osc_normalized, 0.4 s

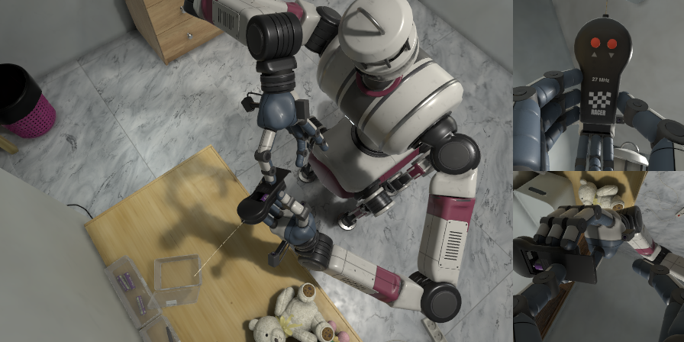R 586 68 377, 32 62 -71, -88 -8 -47, 71, tips 0 -44 145, 23 102 129, 0 44 147, -23 102 129. L 638 94 369, 19 -52 83, -35 76 55, 32, tips 0 26 144, 23 -24 146, 0 -24 147, -23 -24 147. Camera 781 244 973, -23 -31 -92, -81 59 0

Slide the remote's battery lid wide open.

[-0.103, -0.065, 0.037, 0.009, -0.011, -0.005, 0.19, 0.000, 0.000, 0.000, 0.000, 0.000, 0.000, 0.000, 0.000, 0.000, 0.000, 0.000, 0.000, 0.000, 0.000, 0.000, 0.000, 0.000, 0.000, 0.72, 0.000, 0.000, 0.000, 0.000, 0.000, 0.000, 0.000, 0.000, 0.000, 0.000, 0.000, 0.000]
